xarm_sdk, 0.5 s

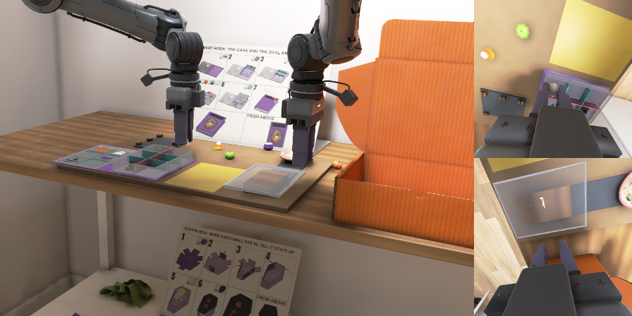R 183 -261 87, 0 0 -100, 100 0 0, 28. L 245 50 73, 0 0 -100, -99 -11 0, 20. Base. Camera -810 -559 376, 88 39 -28, 42 -91 3
right.set_servo_cartesian([183.0, -260.9, 87.1, 179.9, 0.1, 90.2])
right.set_gripper_position(255)
left.set_servo_cartesian([244.6, 50.1, 73.4, -179.9, 0.1, -83.8])
left.set_gripper_position(181)
base.move(0.0, 0.0, 0.0)

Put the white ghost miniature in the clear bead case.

right.set_servo_cartesian([183.1, -261.1, 87.3, 179.9, 0.1, 90.2])
left.set_servo_cartesian([235.4, 63.8, 64.0, -180.1, 0.0, -89.4])
left.set_gripper_position(154)
